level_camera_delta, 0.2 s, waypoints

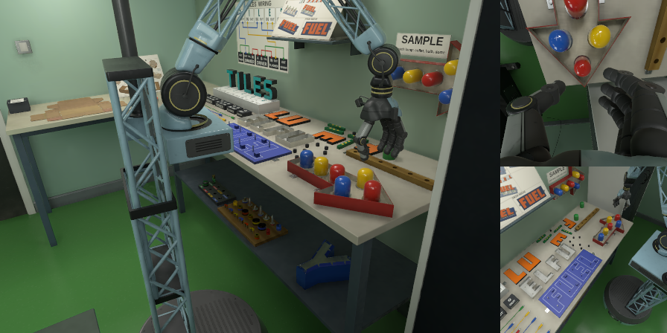R 380 427 1015, 3 100 1, 92 -3 39, 65, tips 0 -46 176, 30 43 178, 0 43 178, -30 43 178. Camera 630, -2 42 91, 100 4 0

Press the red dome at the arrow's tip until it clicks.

done
